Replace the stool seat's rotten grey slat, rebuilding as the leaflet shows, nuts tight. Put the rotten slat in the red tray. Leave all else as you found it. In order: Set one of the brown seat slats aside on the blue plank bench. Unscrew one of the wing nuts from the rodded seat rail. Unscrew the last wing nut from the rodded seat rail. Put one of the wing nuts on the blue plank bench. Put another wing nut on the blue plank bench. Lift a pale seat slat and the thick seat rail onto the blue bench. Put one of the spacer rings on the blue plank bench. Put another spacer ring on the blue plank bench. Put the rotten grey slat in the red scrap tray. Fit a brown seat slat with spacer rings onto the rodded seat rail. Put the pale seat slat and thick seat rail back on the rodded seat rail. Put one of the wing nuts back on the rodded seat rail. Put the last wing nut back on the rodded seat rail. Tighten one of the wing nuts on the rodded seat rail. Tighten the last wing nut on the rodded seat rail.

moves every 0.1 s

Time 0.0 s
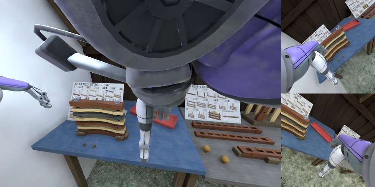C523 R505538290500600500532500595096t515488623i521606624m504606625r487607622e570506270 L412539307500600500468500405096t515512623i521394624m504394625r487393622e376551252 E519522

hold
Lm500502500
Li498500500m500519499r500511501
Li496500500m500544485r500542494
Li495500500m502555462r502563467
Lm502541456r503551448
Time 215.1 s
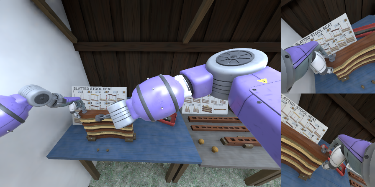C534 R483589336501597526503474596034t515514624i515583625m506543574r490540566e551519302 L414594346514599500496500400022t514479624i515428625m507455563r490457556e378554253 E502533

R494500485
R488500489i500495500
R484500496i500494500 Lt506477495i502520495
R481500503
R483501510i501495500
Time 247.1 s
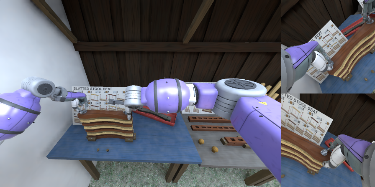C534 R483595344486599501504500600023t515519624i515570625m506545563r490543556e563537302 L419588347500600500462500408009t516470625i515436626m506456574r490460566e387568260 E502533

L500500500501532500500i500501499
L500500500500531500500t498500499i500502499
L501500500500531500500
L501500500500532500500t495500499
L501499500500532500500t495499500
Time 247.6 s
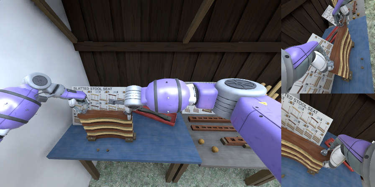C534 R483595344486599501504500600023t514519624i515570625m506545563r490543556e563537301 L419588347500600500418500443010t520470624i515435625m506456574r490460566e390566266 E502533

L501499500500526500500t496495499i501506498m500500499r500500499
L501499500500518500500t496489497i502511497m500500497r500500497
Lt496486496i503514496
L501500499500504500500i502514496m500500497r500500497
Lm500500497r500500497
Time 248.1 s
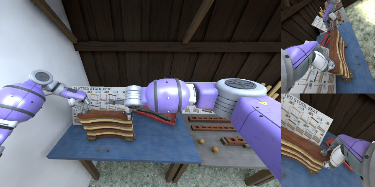C534 R483594344486599501504500600023t514519624i515570625m506545563r490543556e563536301 L419588347501600501407501462007t524469624i515437625m507456571r490460562e393564272 E502533

Lt493489497m500500497
R500500500 L500500500500500500500i502512497m500500497r500500497
Lm500500497r500499497
Lm500500497
Lm500500497r500499498
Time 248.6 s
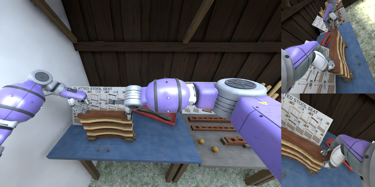C534 R483594344486599501504500600023t514519624i515570625m506545563r490543556e563536301 L419588347501600501408501461007t524468624i515437625m507456566r490459558e393564272 E502533

Rt499519496i503481495 Lt494490497i502512496r500499498
Rt499508499i501492499 L501500499499492501500t493495499i501507498m499500500r500499500
R500500500t500499500i500501500 L502499499499482501500t491508501i500494500m500501505r500501505
R501490500t500499500i500501500 L501489499500484500500t492519501i500483501
R501478499t500498500i500501500 L500477498500492499500t494521500i500481500m500500508r500501506
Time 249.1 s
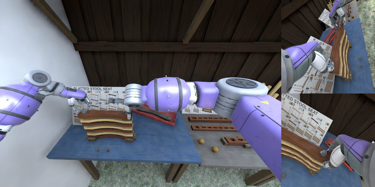C534 R483592344486599501503500600026t514517624i514573626m506545563r490543556e563536301 L419585347500600500417500445023t517479625i515426626m507457569r490459562e391565269 E502533

R505467491502497499500t500498500i500501500 L499468492502494499500t496517499i500483499r500501505
R510462481505493498500t500496500i500505500m500500501r500500501e517476495 L499466483503490498500t498507499i500494499
R514465471508490497500t500493500i500510500m500499505r500498505e524476492 L498472473505484495500t499501500i500499500
R517471465509489496500t500495500m500499506r500499505e526480490 L497479465507480494500e475497449
R518476463510488496500t501497500m500500506r500499505e527484488 L499484462508479493500e483508447
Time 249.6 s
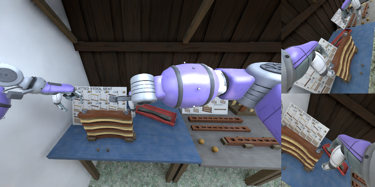C534 R490574332490599511488488599036t514511624i514582626m506544568r490541561e573525298 L418570335505599510434511425038t515489624i515417625m506456574r490460566e382561255 E502533

R518478463510488496500m500500506r500499505e526485487 L500485462508478493500i500501500e494519453
R518480465509488496500m500500505e524485487 L499487464507478493500e503526461
R516482469508489496500r500499503 L498488469506481494500
R512487477506492497500m500500502 L497492477504486496500
R505493489r500500501 L498497489
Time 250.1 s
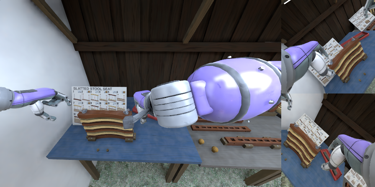C534 R498565316492597525470474592037t515511624i514582626m506544574r490540566e584518292 L418564319510596525464527411037t515489624i515418625m506456574r490460566e383573236 E502533

hold
L499501502499500500500
hold
hold
hold
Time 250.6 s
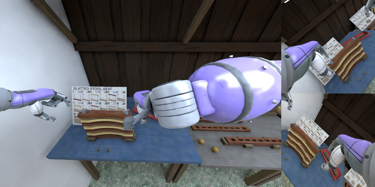C534 R498565316492597524470474592037t515511624i514582626m506544574r490540566e584518292 L418564319510597524464526410037t515489624i515418625m506456574r490460566e383574235 E502533

hold
L500500500
hold
hold
hold
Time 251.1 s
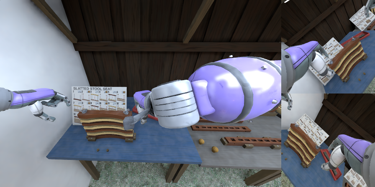C534 R498565316492597524470475592037t515511624i514582626m506544574r490540566e584518292 L418564319510597524464526410037t515489624i515418625m506456574r490460566e383574235 E502533

hold
hold
hold
hold
hold
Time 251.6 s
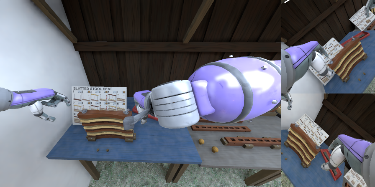C534 R498565316492597524470475592037t515511624i514582626m506544574r490540566e584518292 L418564319510597524464526410037t515489624i515418625m506456574r490460566e383574235 E502533

done
